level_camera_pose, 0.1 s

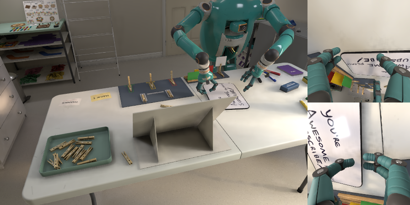R 317 680 1085, 26 97 1, -97 26 -4, 18, tips 0 -18 129, 12 17 131, -12 17 130. L 560 663 1142, -37 90 21, -22 13 -97, 88, tips 0 53 145, 12 -52 147, -12 -52 147. Base. Camera 1451, -2 57 82, 100 3 0
R579670521526597501403526496018t500500500i500500500m500500500 L640666536463590521478513403088t500500500i500500500m500500500 B500500500

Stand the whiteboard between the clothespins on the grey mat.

R579671521526597501403526496018m500500501 L640667536462590520478513403088t500499500
